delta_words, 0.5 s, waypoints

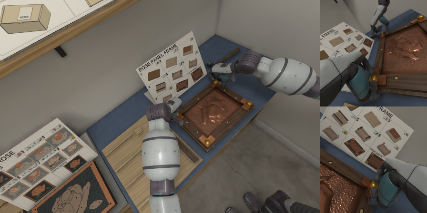R 229 761 623, -3 100 4, -64 -5 76, 11, tips 24 36 133, 26 80 135, 9 54 92. L -31 760 418, 2 100 5, -38 5 -93, 12, tips 24 -35 134, 26 -80 136, 8 -54 93. Base. Camera 1607, -14 84 53, 99 16 0

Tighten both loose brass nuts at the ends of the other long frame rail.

R right 0 cw 18 close 11t501512495i502487494m500499497 L right 1 down 1 cw 18 close 12t501489495i503512495m500501496 B500500500
